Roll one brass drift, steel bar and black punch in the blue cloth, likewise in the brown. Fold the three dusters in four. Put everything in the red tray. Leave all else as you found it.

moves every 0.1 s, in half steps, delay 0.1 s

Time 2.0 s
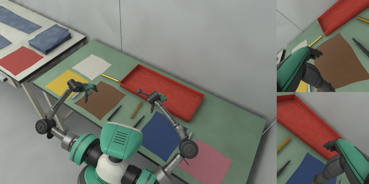C548 R534767465500600499549500587096t515488623i521606624m504606625r487607622l472604602e571750380 L423775488500600500451500413096t515512623i521394624m504394625r487393622l472396602e360783431

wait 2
R500502500
Le497494495
L500502500
Re500488494 Le494486487
Re502488494 Le492484485
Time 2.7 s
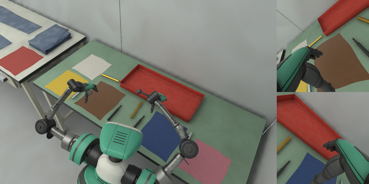C548 R534767465500600499549500587096t515488623i521606624m504606625r487607622l472604602e571750380 L423774488500600500451500413096t515512623i521394624m504394625r487393622l472396602e359782430

Re501482492 Le491478484
R500502500e501484492 Le491480482
Re501482492 Le489478482
Re499480489 Le490474480
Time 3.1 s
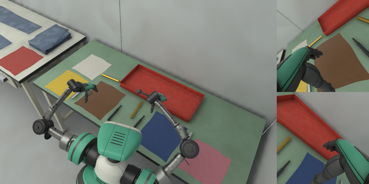C548 R534767465500600499549500587096t515488623i521606624m504606625r487607622l472604602e571747378 L423775488500600500451500413096t515512623i521394624m504394625r487393622l472396602e358778427

Re499474489 Le488470479
Re499476489 Le488468479
Re498470489 Le487464477
Re498472489 Le487462477
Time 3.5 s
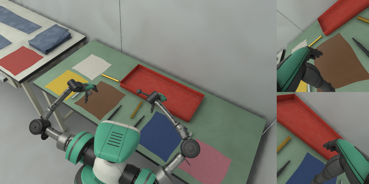C548 R534767465500600499549500587096t515488623i521606624m504606625r487607622l472604602e571742376 L423774489500600500451500413096t515512623i521394624m504394625r487393622l472396602e355772423

Re498470489 Le487460477
Re496468488 L502502501e489456477
Re496468488 Le488456479
R500502500e497472490 Le489460482
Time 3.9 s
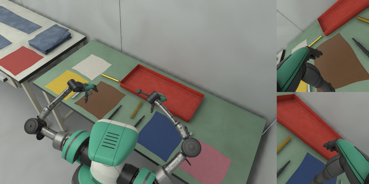C548 R534767465500600499549501587096t515488623i521606624m504606625r487607622l472604602e571735374 L423775489500600500451500413096t515512623i521394624m504394625r487393622l472396602e353764418

Re494474492 Le491462482
Re494474492 Le490462486
Re494474492 L501500498e492464487
R500498500e494474492 Le491464489
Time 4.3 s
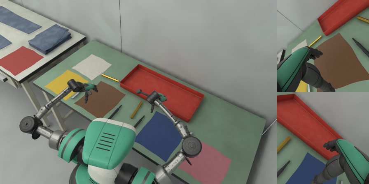C548 R534768465500600499549501587096t515488623i521606624m504606625r487607622l472604602e570730372 L423775489500600500451500413096t515512623i521394624m504394625r487393622l472396602e351756415

Re494476494 Le494464487
Re494476494 Le493464489
Re494474494 Le495464490
Re494474494 Le497464490
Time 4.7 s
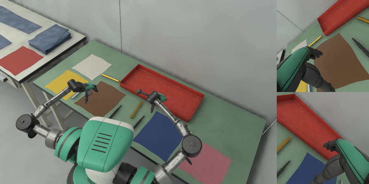C548 R534768465500600499549501587096t515488623i521606624m504606625r487607622l472604602e568725371 L423775488500600500451500413096t515512623i521394624m504394625r487393622l472396602e350749413

Re493476496 Le494464492
Re493478496 Le496464492
Re493476496 Le496464492
Re491476495 Le496462494
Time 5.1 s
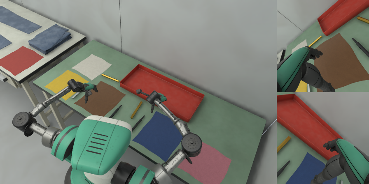C548 R534768465500600499549501587096t515488623i521606624m504606625r487607622l472604602e567720370 L423775488499600500451500413096t515512623i521394624m504394625r487393622l472396602e349741411

R500500500e491472495 Le496456494
Re489470496 L500496500501500498500e497452495
Re489470496 Le497450497
Re489468496 Le499448497
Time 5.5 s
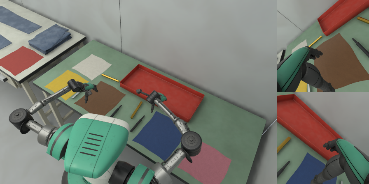C548 R534767465500600499549501587096t515488623i521606624m504606625r487607622l472604602e565714369 L423775488500600500451500413096t515512623i521394624m504394625r487393622l472396602e348733410

Re489468496 Le500448500
Re488470498 Le499450502
R500498500e488472498 Le501454503
Re488474498 Le501454503
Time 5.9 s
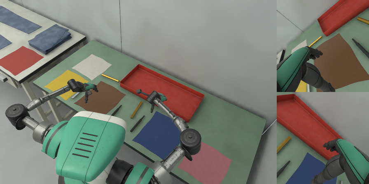C548 R534767465500600499549501587096t515488623i521606624m504606625r487607622l472604602e563708368 L423775488500600500451500413096t515512623i521394624m504394625r487393622l472396602e348722410

Re488472498 Le503450505
Re487470500 L500498500e504448506
Re487472500 Le506450508
Re487474500 L500498500500498500500e506452508
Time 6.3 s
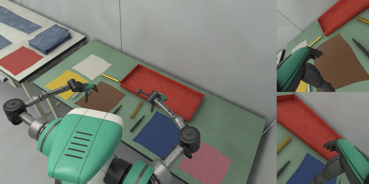C548 R534767465500600499549501587096t515488623i521606624m504606625r487607622l472604602e560702368 L423775488500600500451500413096t515512623i521394624m504394625r487393622l472396602e349712411

Re487476500 Le508452509
Re487476502 Le508450509
Re487476502 Le509448511
R500498500e487476502 Le511450512
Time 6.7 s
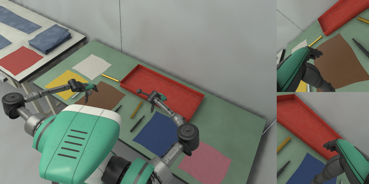C548 R534767464500600499549501587096t515488623i521606624m504606625r487607622l472604602e558697368 L423775488500600500451500413096t515512623i521394624m504394625r487393622l472396602e350702413

Re489480502 Le509458511
R502500501500502500500e491484501 Le509464510
Re493486502 Le508468509
Re493486502 Le509468510
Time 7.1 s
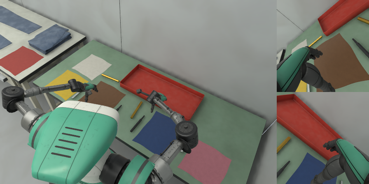C548 R534767464500600499549501587096t515488623i521606624m504606625r487607622l472604602e556693368 L423775488500600500451500413096t515512623i521394624m504394625r487393622l472396602e352693415

Re494488500 L500496500e508472509
Le508476507
Le506478506
hold
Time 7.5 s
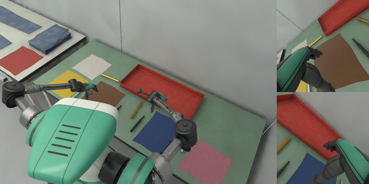C548 R534767465500600499549501587096t515488623i521606624m504606625r487607622l472604602e554690369 L423774488500600500451500413096t515512623i521394624m504394625r487393622l472396602e354687417

Re498494499 Le505488504
R500498500
hold
hold
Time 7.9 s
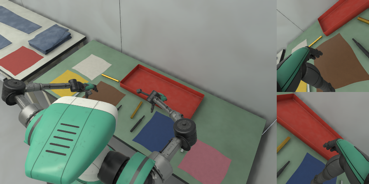C548 R534767465500600499549500587096t515488623i521606624m504606625r487607622l472604602e554689369 L423774488500600500451500413096t515512623i521394624m504394625r487393622l472396602e355685418

hold
hold
R506496494500494500500t500504501i500497501m500496500r500496500l500497502
R513496487500488500500t500509501i500491501m500491500r500491500l500493504
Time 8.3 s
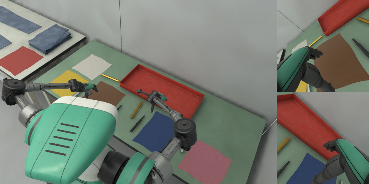C548 R534767465500600499549501587096t515488623i521606624m504606625r487606622l472604602e554689369 L423775488500600500451500413096t515512623i521394624m504394625r487393622l472396602e355685418

R522494480500482500500t500511501i500489501m500488500r500488500l500491504
R530494474500478500500t500513500i500488500m500488500r500488500l501491504
R540492469502470501500t500512500i500489500m500488500r500488500l501492503
R546492465502464501500t500512500i500489500m500488500r500488500l500491502e543484449
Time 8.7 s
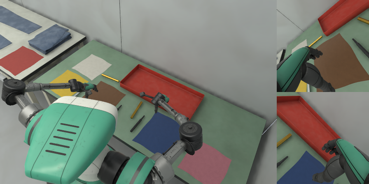C548 R539767460501600499537501593073t515503624i521591626m504592625r488592622l472594608e559688364 L423775488500600500451500413096t515512623i521394624m504394625r487393622l472396602e355685418

R549490462500462500500t500513500i500489500m500488500r500488500l500488501e541486446
R548490459500462500500t500512500i500489500m500488500r500488500l500487500e537486447
R548494459500462500500t500510500i500489500m500490500r500494500l500490500
R549488462500460500500t500507499i500495499m500498499r500495500l500495500
